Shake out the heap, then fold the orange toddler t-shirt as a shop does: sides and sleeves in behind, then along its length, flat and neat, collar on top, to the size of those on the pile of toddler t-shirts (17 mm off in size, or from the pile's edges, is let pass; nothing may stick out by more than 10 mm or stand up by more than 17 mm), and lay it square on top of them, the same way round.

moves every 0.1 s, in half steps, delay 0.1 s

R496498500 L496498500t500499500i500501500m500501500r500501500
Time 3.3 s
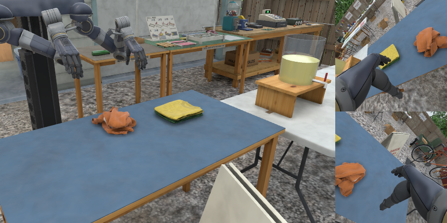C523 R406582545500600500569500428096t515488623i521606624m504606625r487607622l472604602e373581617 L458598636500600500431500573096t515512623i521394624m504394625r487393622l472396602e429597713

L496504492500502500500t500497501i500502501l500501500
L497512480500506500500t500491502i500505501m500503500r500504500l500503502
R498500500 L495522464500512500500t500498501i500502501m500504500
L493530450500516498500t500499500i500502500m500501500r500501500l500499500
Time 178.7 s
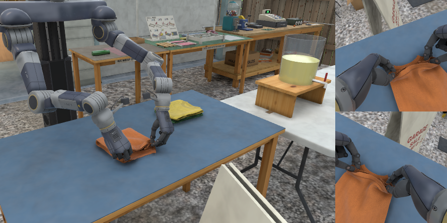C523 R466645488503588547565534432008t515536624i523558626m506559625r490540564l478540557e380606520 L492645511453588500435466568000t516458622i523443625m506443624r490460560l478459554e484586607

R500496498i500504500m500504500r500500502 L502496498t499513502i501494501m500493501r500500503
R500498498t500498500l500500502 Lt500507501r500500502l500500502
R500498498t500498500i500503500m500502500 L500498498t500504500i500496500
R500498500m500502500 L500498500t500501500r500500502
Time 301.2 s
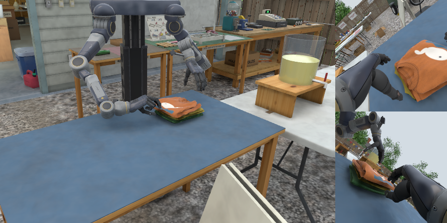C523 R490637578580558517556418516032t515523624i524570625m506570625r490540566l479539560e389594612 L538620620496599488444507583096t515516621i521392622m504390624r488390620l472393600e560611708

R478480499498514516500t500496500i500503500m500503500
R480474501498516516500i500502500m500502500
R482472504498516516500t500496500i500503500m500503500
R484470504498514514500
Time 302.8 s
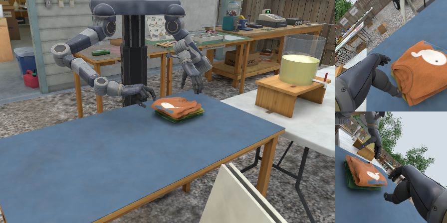C523 R482627577567574500574433505045t515517624i524577625m507577625r490540566l479539560e370581616 L531624614498600494437503578096t515511623i521393624m504395625r488395621l472397603e558610691

L479532479508486498500t500484504i500510503m500505501
L484534486506490498500t500498501i500503501m500503500r500503500l500499500
L488536490t500497501i500503501m500501500r500501500l500501500
L492538492500498500500t500494501i500504501m500502500e494504504
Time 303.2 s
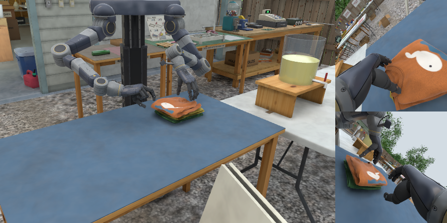C523 R482627577567574500574433505045t515517624i524577625m507577625r490540566l479539560e370581616 L527631609499600500431499572087t515502626i521401626m504400626r488399622l472398604e555611685

L496532496t500501500i500499500m500501500
R500500502 L498522500t500496500i500502500m500503500r500505500l500502501
L500510502t501492501i500504501m500504500
Li500506501
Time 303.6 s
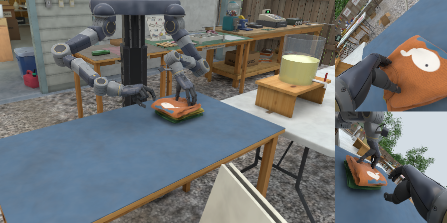C523 R482627578567574500574433505045t515517624i524577625m507577625r490540566l479539560e370581616 L526637608499600500431500572080t515498626i521403627m504402625r488403621l473404607e554612686

L500502502t500495500i500504500r500503500l499500500
Lt500502499i500501499
Lt500506499i500498499m500499500r500502500
Lt500504499i500500499m500501500r500502500l500501500
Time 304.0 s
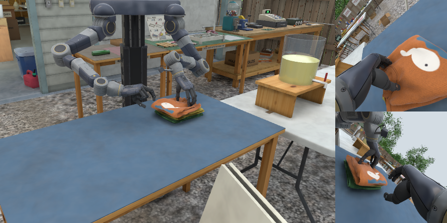C523 R482627578567574500574433505045t515517624i524577625m507577625r490540566l479539560e370581616 L526638608499600500431500572075t515494626i521405626m504404625r488405621l472406607e554612686

Li500501500r500502500
hold
L500500504t500502499r500502500
L502500504t500503499i500500499l499497499
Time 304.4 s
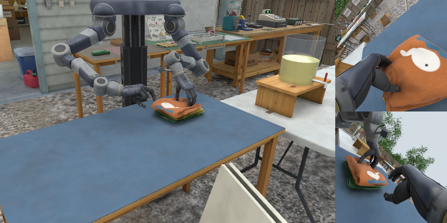C523 R482627577567574500574433505045t515517624i524577625m507577625r490540566l479539560e370581616 L526638608499600500431500572078t515497626i521405626m504404625r488407621l473410609e554612686

L504500504t500504500i500499500r500501500
L506500506t500506500i500497500m500498500r500496500l499493497
L508500508t500508499i500494500m500494500r500491500l500492497
L510500508t500508499i500494500m499494500r500490500
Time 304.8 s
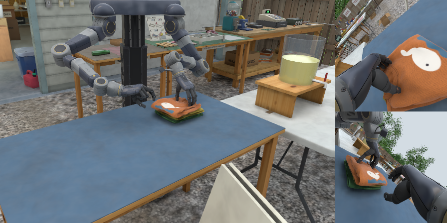C523 R482627577567574500574433505045t515517624i524577625m507577625r490540566l479539560e370581616 L527638609499600500431500572086t515503625i521402626m505402625r488404622l473406607e554613688

L510502508t500508498i500494499m499493500r500492500l500493497
L510502506t499506498i500496499m499495500l499493497
L510500506t499506499i500496499m499495500r500497500l499494497
L510500506i500497499m499496500r500499500
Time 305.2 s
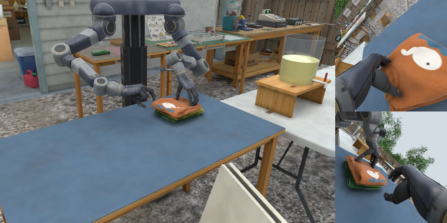C523 R482627577567574500574433505045t515517624i524577625m507577625r490540566l479539560e370581616 L529638610499600500431500572096t515511623i521396625m504396625r488395622l472399604e555613690

L508502506t500501500i500497499m499496500r500499500
L508502506i500499500r500499500
L508500506m499497499
L506500506
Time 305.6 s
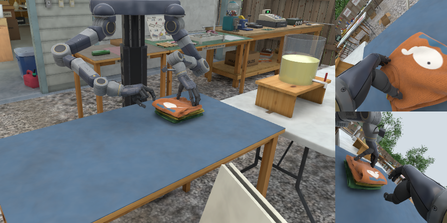C523 R482627577567574500574433505045t515517624i524577625m507577625r490540566l479539560e370581616 L531638611499600500431500572096t515513623i521394624m504393625r488394622l472397603e555613692

Lt500499500l500499500
hold
Lr500502500l500501501
Lt500492503i500505502m500505501r500507500l500504502
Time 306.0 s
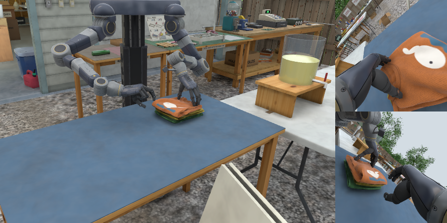C523 R482627577567574500574433505045t515517624i524577625m507577625r490540566l479539560e370581616 L531638611499600500431500572096t515512623i521394624m504392625r488394622l472397603e555613692

Lt500488503i500507502m500507501r500507500
Lt500491503m500506501
Lt500494501i499505501m500505500r500503500l500502501
Lr500503500l500502501
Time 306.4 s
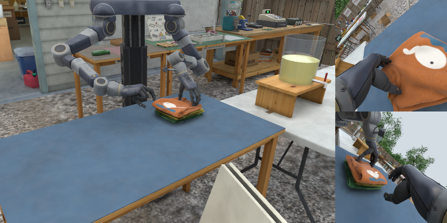C523 R482627577567574500574433505045t515517624i524577625m507577625r490540566l479539560e370581616 L531638611499600500431500572089t515502626i521400626m504397625r488401621l472401605e555613692

L500502502t500499500i500502500
Lr500502500l500502501
Lt500502499
Li500501500
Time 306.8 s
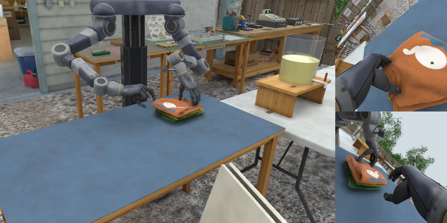C523 R482627577567574500574433505045t515517624i524577625m507577625r490540566l479539560e370581616 L531638611500600500431500572087t515502625i521401626m504399625r488404621l472404606e555613692

Lt500502499r500501500
Lm500502500r500502500l500501500
hold
hold
Lr500501500l500500501
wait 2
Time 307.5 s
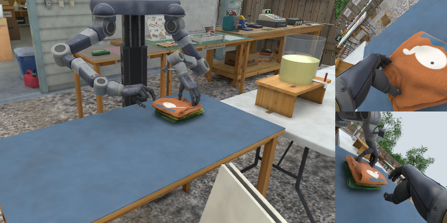C523 R482627577567574500574433505045t515517624i524577625m507577625r490540566l479539560e370581616 L531638611500600500431500572089t515503625i521401625m504399625r488406621l472405607e555613692

hold
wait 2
L500502504500500498500
L500502504498500498500
L500502504498500498500
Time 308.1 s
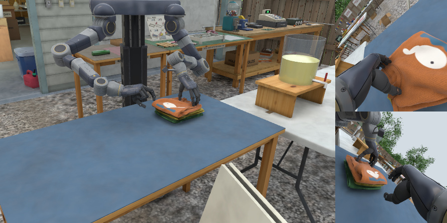C523 R482627577567574500574433505045t515517624i524577625m507577625r490540566l479539560e370581616 L531638611501600499431501572089t515503625i521400625m504399625r488406621l472405607e555613693

L500504504498500498500
L502504504496500498500
L504502504498502498500m500502501
L504502506
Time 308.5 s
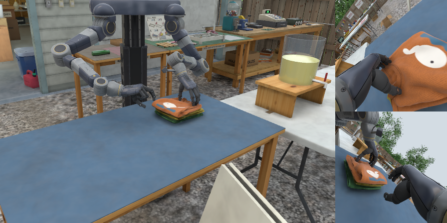C523 R482627577567574500574433505045t515517624i524577625m507577625r490540566l479539560e370581616 L531638612502600497431504573088t516503625i521401625m504400625r488406621l472405607e555613694

L506502508500504500500
L506502508500504500500
L508502510500504500500
L508502510500504500500e510496512
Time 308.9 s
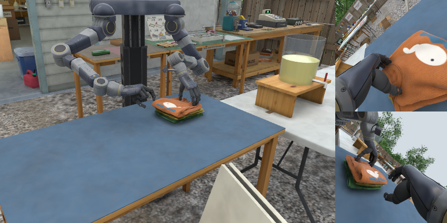C523 R482627577567574500574433505045t515517624i524577625m507577625r490540566l479539560e370581616 L532638613502600497433503575088t517503625i521401625m504400625r488406621l472405607e556613696

L508502508
hold
L506502504
hold
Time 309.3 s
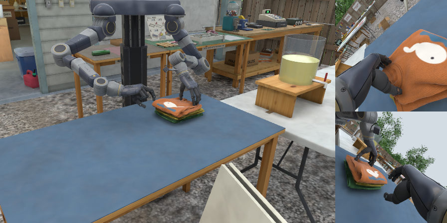C523 R482627577567574500574433505045t515517624i524577625m507577625r490540566l479539560e370581616 L533638614502600497434503575088t517504625i521401625m504401626r488406621l472405607e557613697

hold
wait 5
L506498504t498501500i499500500m499500500r500498500l500498499
L508490506t498509497i500493497m500492498r500489499l500491495
L508480506t498505500i500497500m500497500r500492500l500493497
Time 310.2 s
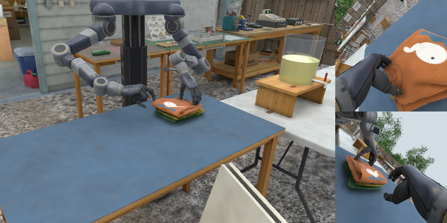C523 R482627577567574500574433505045t515517624i524577625m507577625r490540566l479539560e370581616 L534637614502600498434503575096t516508623i521398624m504397625r488400621l472400604e557613698

L506470506498502500500t498511496i500490496m500490497r500486498l500491495
L506466506t499509496i500492496m500492497r500489497l500491495
L508466508498502500500i500493497
L508468510498504502500
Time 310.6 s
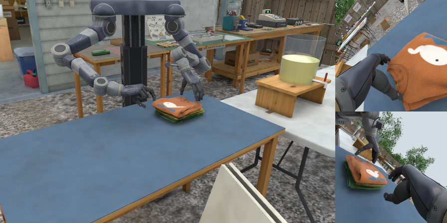C523 R482627578567574500574433505045t515517624i524577625m507577625r490540566l479539560e370581616 L535631615502600496435504576096t515517620i521389621m504389622r488388619l472391599e558612697

L510472512496506502500t500501500i500499500m500499500e514490510
L512474514496506502500
L512474518496504504500
L513474520496504504500
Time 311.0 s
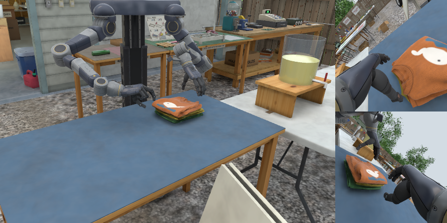C523 R482627578567574500574433505045t515517624i524577625m507577625r490540566l479539560e370581616 L537625618499600493438505578096t515518620i521388621m504388622r488387618l472391599e561610701

L515474522498506502500
L517476524498506502500
L517478526496506504500
L519480528496506504500
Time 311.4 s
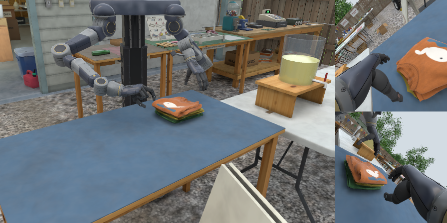C523 R482627577567574500574433505045t515517624i524577625m507577625r490540566l479539560e370581616 L541619623497600491442505581096t515518620i521388621m504388622r488387618l472391599e561610708

L519482530496504502500
L517484528496504502500e503490540
L513488522e503492530
L510494514500502500500
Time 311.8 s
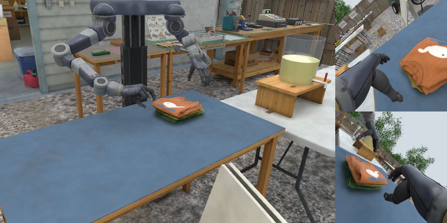C523 R482627578567574500574433505045t515517624i524577625m507577625r490540566l479539560e370581616 L545616629495599489444507583096t515518620i521388621m504388622r488387618l472391599e561608717

L504498508
hold
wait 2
Rt515505501i501511500m500504501r500500501
Rt541527493i502533495m500517502r500500517l500499504
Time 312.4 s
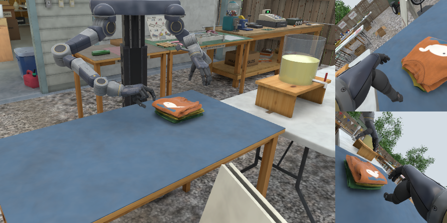C523 R482627578567574500574433505045t515517624i524577625m507577625r490540566l479539560e370581616 L545616629495599489444507583096t515518620i521388621m504388622r488387618l472391599e561608718

Rt552549477i503554481m499551495r496527548l496507529
Rt537565461i502549476m498567479r492579546l488542544
Rt502565454i501534477m498549481r493598516l478576525 L500498502
Rt487542469i500515487m499526481r497575487l483575497
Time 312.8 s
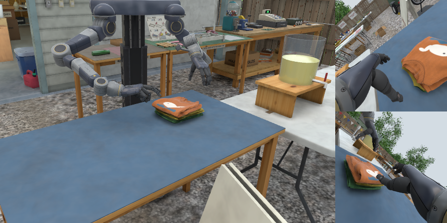C523 R482627578567574500574433505047t573573596i527633607m505637616r484588621l469558600e370581616 L545616629495599489444506583096t515518620i521388621m504388622r488387618l472391599e561608718

Rt485519486i500506494m499510490l493543484
Rt491505499r500510491l501511492
Rr499506494l502505495
R506500504500506500500
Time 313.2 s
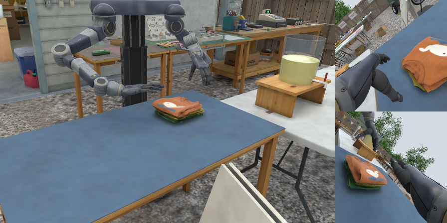C523 R482627578567574500574433505030t557603574i527643598m504653602r483641601l459618590e370581616 L545616629495599489444506583096t515518620i521388621m504388622r488387618l472391599e561608718

R514500508500512502500l500504496
R522502515502516506500t500500499
R530504517502522508500
R532506519502524508500
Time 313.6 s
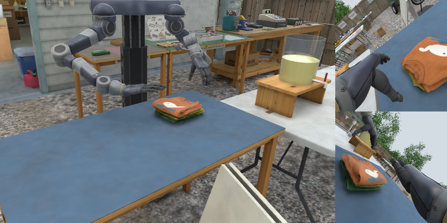C523 R486628579564576494576436497029t555604575i527643597m504653602r482644598l460623585e370582616 L545616629495599489444507583096t515518620i521388621m504388622r488387618l472391599e561608718

R531508521502526506500
R534510519502526506500
R534512519502526508500
R534512519502526508500
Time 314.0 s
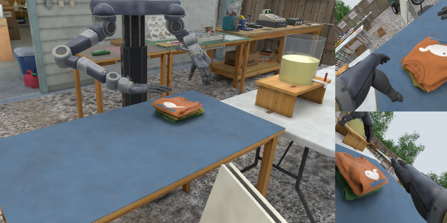C523 R494631583556581482578441478030t556604574i527643597m504653602r482644598l460623585e372585616 L545616629495599489444507583096t515518620i521388621m504388622r488387618l472391599e561608718

R534514519502526506500
R536516519504526506500
R538516519504526506500
R539518521502526504500
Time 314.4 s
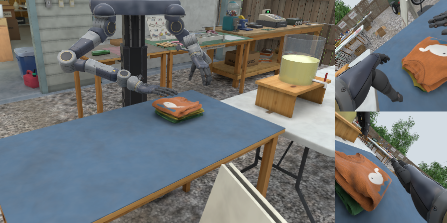C523 R501634586549584475575445463030t556604574i527643597m504653602r482644598l460623585e380593616 L545616629495599489444506583096t515518620i521388621m504388622r488387618l472391599e561608718

R541522521502526504500
R538526519504528504500e561558522
R532530517504528504500e559552524
R524532515502526504500
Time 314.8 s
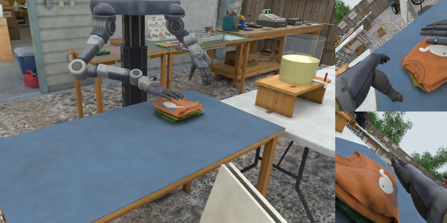C523 R510640591539586468566449445030t556604574i527643597m504653602r482644598l460623585e393606621 L545616629495599489444506583096t515518620i521388621m504388622r488387618l472391599e561608717

R514534510502522504500
R506538506502514502500
R500542502
R498534500
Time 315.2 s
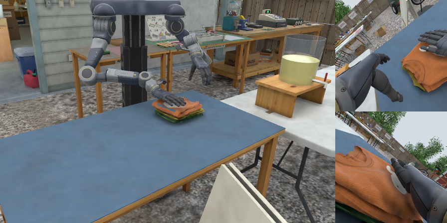C523 R512648592534587465561451437030t556604574i527643597m504653602r482644598l460623585e399613627 L545616629495599489444506583096t515518620i521388621m504388622r488387618l472391599e561608717

R498524500
R498512502
R498502502
hold
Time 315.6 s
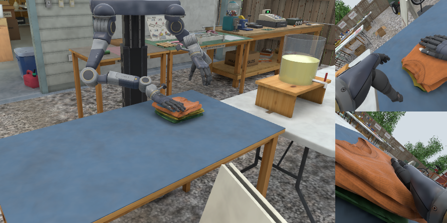C523 R512652592534587465561451437030t556604574i527643597m504653602r482644598l460623585e399614629 L545616629495599489444506583096t515518620i521388621m504388622r488387618l472391599e561608717

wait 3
R498498500t499501501
hold
hold
R498500500t501500500
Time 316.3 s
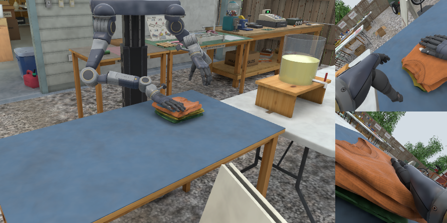C523 R512652592534587465561451437029t555604575i527643597m504653602r482644598l460623585e399614629 L545616629495599489444506583096t515518620i521388621m504388622r488387618l472391599e561608717

Rt501500500
Rt501500500
Rt498501500
Rt499500500
Rt498501500
Rt500500499
R500502502t501500500
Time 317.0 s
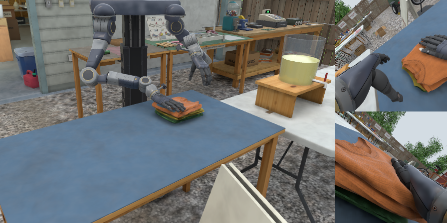C523 R512652591534587465561451437029t555604574i527643597m504653602r482644598l460623585e399614629 L545616629495599489444506583096t515518620i521388621m504388622r488387618l472391599e561608717

R500506502
R500508502
R498506502
R500506502e502498496
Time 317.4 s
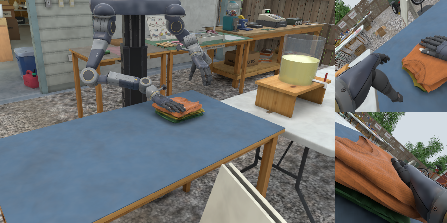C523 R512654592534587465561451437029t556604574i527643597m504653602r482645598l460623585e400615630 L545616629495599489444507583096t515518620i521388621m504388622r488387618l472391599e561608717

R500506502
R502506504
R502506506t499500500
R502506506
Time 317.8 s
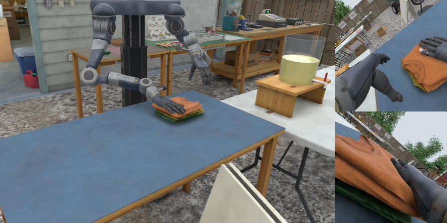C523 R512655592534587465561451437029t555604574i527643597m504653602r482645597l460623585e400615629 L545616629495599489444507583096t515518620i521388621m504388622r488387618l472391599e561608717

hold
R504504504
Rt502499500r501500500
hold
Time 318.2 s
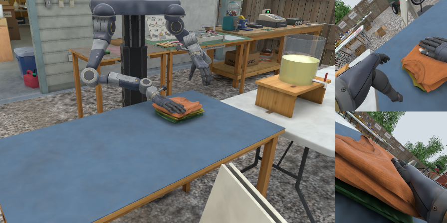C523 R512655592534587465561451437029t555604574i527643597m504654602r482645597l460623585e400615629 L545616629495599489444507583096t515518620i521388621m504388622r488387618l472391599e561608717

R500504504
hold
Rr500500501
Rt502500500
hold
Rr500499501
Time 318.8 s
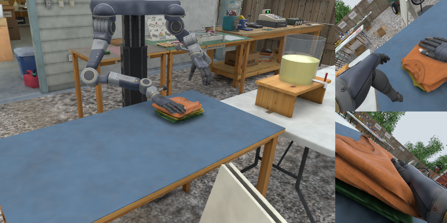C523 R512655592534587465561451437030t556604574i527643597m504654602r483646597l460623585e400615629 L545616629495599489444507583096t515518620i521388621m504388622r488387618l472391599e561608717

R502502504r500499501
R500492504t500500501
R500478502
R498464502t501499501
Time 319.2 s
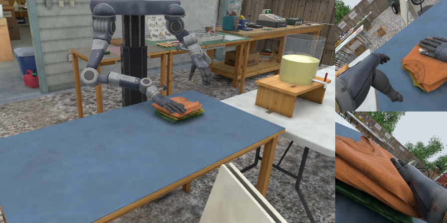C523 R513653592534587465561451437030t557603575i527643597m504653602r483645598l460623585e400614629 L545616629495599489444506583096t515518620i521388621m504388622r488387618l472391599e561608717

R492454502t499500500
R478452501500496500500e475478479
R464456501500494500500e459472479
R456466501500492500500e450472487
